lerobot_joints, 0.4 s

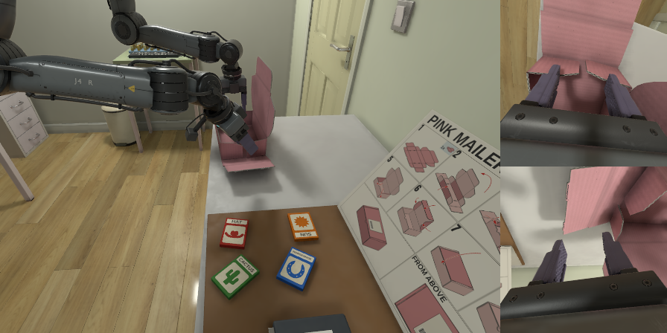R joints -26 13 3 110 -35 -45 17, 369 -226 128, 49 25 -83, -39 92 4, 54. L joints -4 2 -20 90 -2 -84 -68, 381 121 78, 1 0 -100, 100 1 1, 67. Torso joints 726. Base. Camera 269 -838 495, 15 80 -58, 98 -18 0
{"right_j1.pos": -25.5, "right_j2.pos": 12.8, "right_j3.pos": 3.0, "right_j4.pos": 109.7, "right_j5.pos": -34.7, "right_j6.pos": -45.2, "right_j7.pos": 17.2, "right_grip.pos": 58, "left_j1.pos": -4.2, "left_j2.pos": 1.9, "left_j3.pos": -20.3, "left_j4.pos": 89.7, "left_j5.pos": -1.6, "left_j6.pos": -84.5, "left_j7.pos": -67.8, "left_grip.pos": 71, "t1.pos": 725.9, "forward.pos": 0.0, "left.pos": 0.0, "turn_left.pos": 0.0}

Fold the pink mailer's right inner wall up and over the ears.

{"right_j1.pos": -26.9, "right_j2.pos": 8.7, "right_j3.pos": 8.9, "right_j4.pos": 106.4, "right_j5.pos": -29.2, "right_j6.pos": -36.2, "right_j7.pos": 21.6, "right_grip.pos": 58, "left_j1.pos": -4.0, "left_j2.pos": 1.6, "left_j3.pos": -20.0, "left_j4.pos": 88.7, "left_j5.pos": -1.7, "left_j6.pos": -84.3, "left_j7.pos": -68.0, "left_grip.pos": 71, "t1.pos": 725.5, "forward.pos": -0.1, "left.pos": 0.0, "turn_left.pos": 0.0}
